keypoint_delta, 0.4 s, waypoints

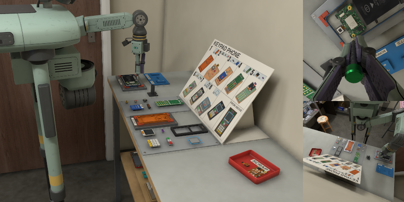R -45 484 1393, 0 100 0, 33 0 94, 6. Base. Camera 1420, 1 42 91, 100 -3 0

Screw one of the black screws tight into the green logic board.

R500503499497501507502501493 B500500500
